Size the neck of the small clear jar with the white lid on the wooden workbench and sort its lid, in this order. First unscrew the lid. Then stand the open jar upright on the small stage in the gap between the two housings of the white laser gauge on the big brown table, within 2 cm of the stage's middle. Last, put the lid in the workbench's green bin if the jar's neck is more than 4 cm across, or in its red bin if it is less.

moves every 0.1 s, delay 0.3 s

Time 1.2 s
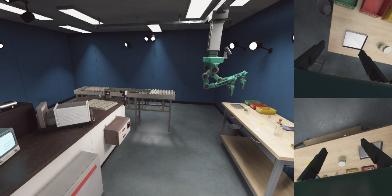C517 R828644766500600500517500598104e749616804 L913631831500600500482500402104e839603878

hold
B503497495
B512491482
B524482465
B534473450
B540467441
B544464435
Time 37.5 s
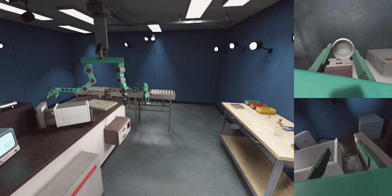C517 R201625655537517409407500463079e265617754 L504666720515598491449500414058e417627772

B506542504
B507545504
B508549505
B508553505
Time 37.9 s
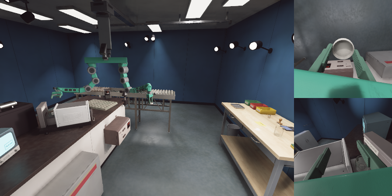C517 R220625654538517409408500462079e281617754 L523666722515598491450500413058e434627773

B509556505
B509560506
B509562507
B510565506
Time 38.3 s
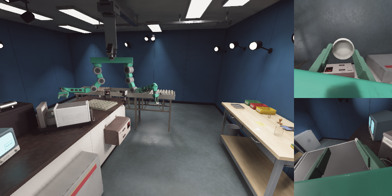C517 R246625652539517410408500460079e305617753 L547666725515598491452500412058e457627775

B510567506
B511569507
B511570507
B511572507
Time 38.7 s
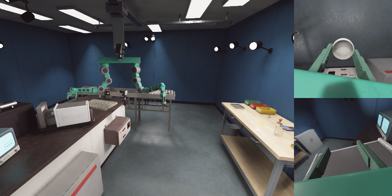C517 R277625651541517410409500459079e334617753 L576666729515598492453500412058e486627777

B511573507
B511573507
B511573507
B511573507
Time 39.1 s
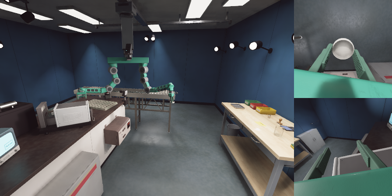C517 R311625650543517411410500457079e366617753 L609666735516598492455500411058e517627781

B511573507
B511571507
B510569507
B510568507
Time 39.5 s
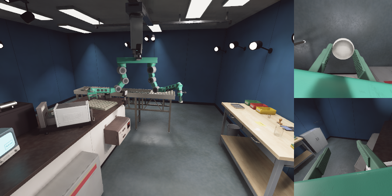C517 R347625651545517412411500455079e399617755 L643665742516598492457500410058e550627786

B510566507
B510564506
B509561506
B509557506
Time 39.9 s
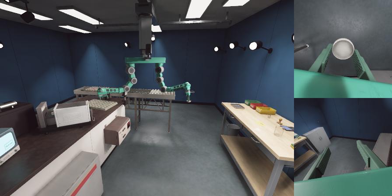C517 R375625651546517413412500453079e430617757 L670666748516598493459500409058e580627791

B508554505
B508551505
B507546505
B507542504
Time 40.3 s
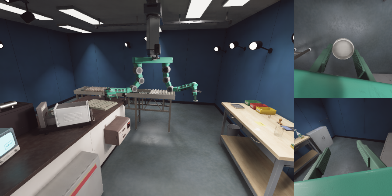C517 R404625652548517414413500451079e456617759 L697666755516598493461500408058e605627795

B506539503
B505534503
B504529503
B504524503
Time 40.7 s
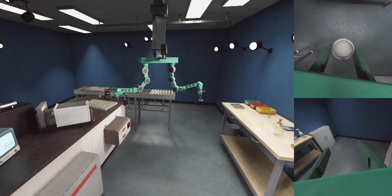C517 R426625653549517415413500450079e476617761 L717666760516598493462500408058e624627799

B503519502
B502514501
B501509501
B501504501
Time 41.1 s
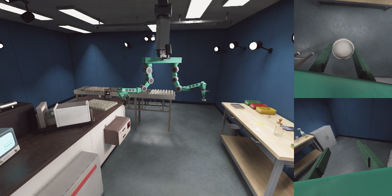C517 R440625654550517415414500450079e487617762 L730665763516598493463500407058e635627802

B501503500
B502506500
B504511501
B505517502
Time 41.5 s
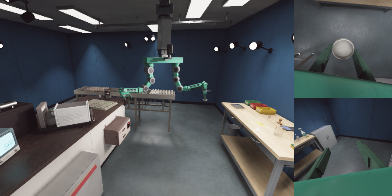C517 R443625655550517415414500449079e490617762 L733666764516598493463500407058e638627802

B507522502
B509526503
B510530503
B511535504
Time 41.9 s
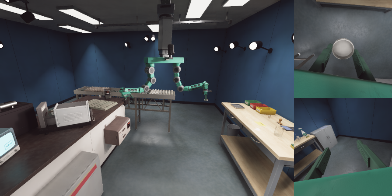C517 R451625654550517415414500449079e497617762 L740666765516598494463500407058e645627803

B512540504
B514544504
B516548505
B516551505
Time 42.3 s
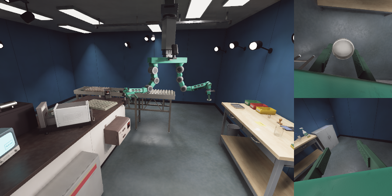C517 R466625653551517416415500448079e513617761 L754666767516598494464500407058e661627804

B517554505
B518557506
B519560507
B520563507
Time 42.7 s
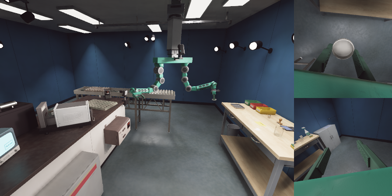C517 R494625652552517417415500447079e537617761 L780666770516598494466500406058e684627805

B521565506
B522567506
B522568507
B521569507
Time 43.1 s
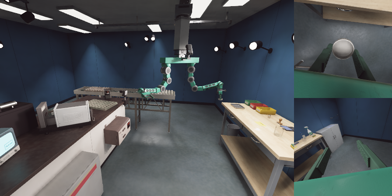C517 R526625651554517418416500445079e567617761 L810666775516598494468500405058e713627808

B522570507
B522570507
B523571507
B522570507
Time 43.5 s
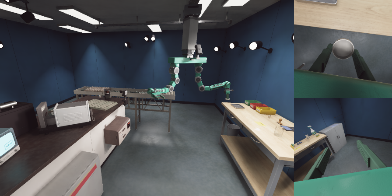C517 R556625651556517419417500444079e599617761 L838665780517598494469500405058e744627812

B522569507
B521568507
B521567507
B521565507
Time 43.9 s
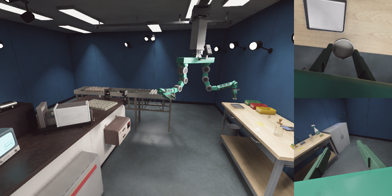C517 R596626651558517420419500442079e632617762 L874665787517598495472500404058e776627816

B520562506
B519559506
B518557506
B517554506
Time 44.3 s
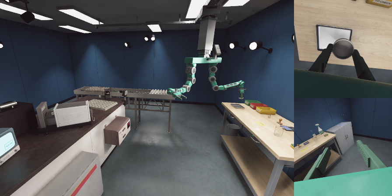C517 R625625652559517421420500440079e663617764 L901665793517598495473500404058e806627821

B516550505
B515547505
B514543504
B513539504
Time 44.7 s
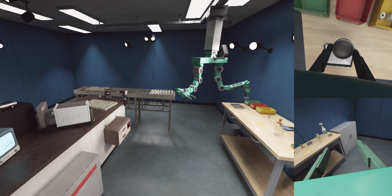C517 R657625654561517422421500438079e688617766 L930665800517598496475500403058e830627826

B511534503
B509530503
B508526503
B507521502
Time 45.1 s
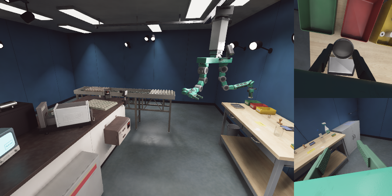C517 R675625655561517423422500438079e707617768 L946665804517598496476500403058e848627829

B505515501
B503510501
B502506501
hold
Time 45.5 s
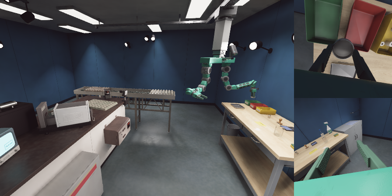C517 R687625656562517423422500437079e717617769 L957665807517598496477500403058e858627831

hold
hold
hold
hold
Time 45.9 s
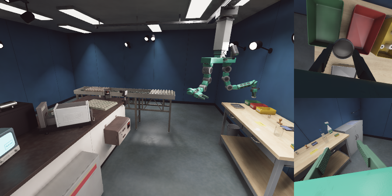C517 R689625656562517424422500437079e719617769 L959665808517598496477500403058e859627831

L504500507
L510502516500499501500
L519508531500499502500
L524518541501499502500
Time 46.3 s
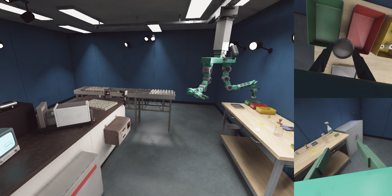C517 R689625656562517424422500437079e719617769 L959666809517598496477500403058e859627831

L523538540501498503500
L517556531501498503500
L509565518501498503500
L504564509501498502500
